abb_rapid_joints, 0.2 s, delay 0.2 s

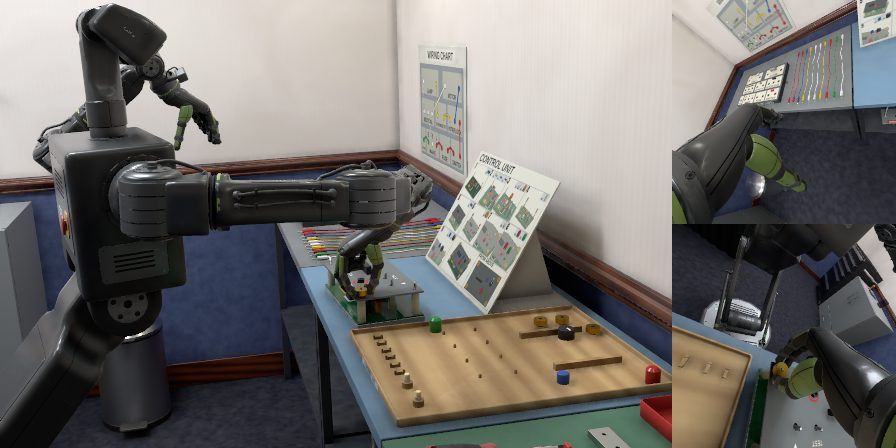R joints 87 19 -96 69 125 -92 -106, 450 -63 83, 1 0 -100, -90 44 -1, 17, tips 15 30 124, 23 61 125, 6 62 126, -10 40 63, -21 39 57. L joints 109 104 -66 118 86 -99 29, 300 501 321, -1 0 -100, -94 -35 1, 96, tips 15 12 123, 21 -106 124, 4 -106 125, -13 -107 122, -28 -104 102. Torso joints 361. Base. Camera -176 -1339 579, 40 88 -25, 90 -42 -5
T_ROB_R: MoveAbsJ [86.9,19.3,-96.3,68.9,125.3,-91.8,-106.0], vmax, fine, tool0;
T_ROB_R: g_MoveTo 17.4;
T_ROB_R: Set_thumb [15.2,29.5,124.2];
T_ROB_R: Set_index [23.4,61.4,125.0];
T_ROB_R: Set_middle [5.8,62.4,125.6];
T_ROB_R: Set_ring [-9.6,40.2,63.4];
T_ROB_R: Set_little [-20.8,38.8,57.1];
T_ROB_L: MoveAbsJ [109.3,104.2,-66.1,117.6,85.7,-98.8,29.5], vmax, fine, tool0;
T_ROB_L: g_MoveTo 96.0;
T_ROB_L: Set_thumb [15.1,12.0,123.1];
T_ROB_L: Set_index [21.1,-105.7,124.2];
T_ROB_L: Set_middle [4.0,-106.2,125.3];
T_ROB_L: Set_ring [-12.5,-106.9,121.5];
T_ROB_L: Set_little [-28.1,-104.4,102.2];
Set_torso [361.1];
Set_base [0.0,0.0,0.0];

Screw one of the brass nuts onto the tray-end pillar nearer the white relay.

T_ROB_R: MoveAbsJ [88.0,29.9,-97.5,82.5,125.6,-71.2,-79.4], vmax, fine, tool0;
T_ROB_R: g_MoveTo 2.9;
T_ROB_R: Set_thumb [16.2,41.6,121.3];
T_ROB_R: Set_index [22.4,57.3,124.0];
T_ROB_R: Set_middle [5.5,54.5,122.5];
T_ROB_R: Set_ring [-9.5,40.2,58.8];
T_ROB_R: Set_little [-20.0,39.8,54.4];
T_ROB_L: MoveAbsJ [109.4,103.7,-65.5,117.2,85.8,-99.5,29.5], vmax, fine, tool0;
Set_torso [357.6];
Set_base [0.2,0.1,0.0];
